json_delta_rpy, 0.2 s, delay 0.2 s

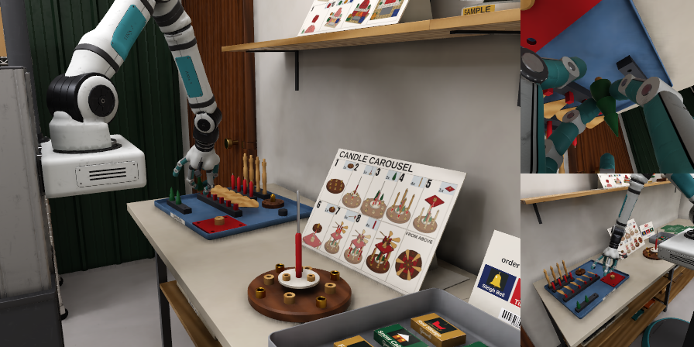R 420 358 137, 0 48 -88, -16 87 47, 131, tips 0 -43 146, 16 -4 147, 52 72 147, -52 72 147, -14 -4 147. Base. Camera -19 -1115 506, 40 89 -22, 91 -41 -2

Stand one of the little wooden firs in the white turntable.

{"arm": {"position": {"x": 8.6, "y": -50.1, "z": 23.1}, "rotation": {"roll": 0.7, "pitch": -1.7, "yaw": -0.5}}}
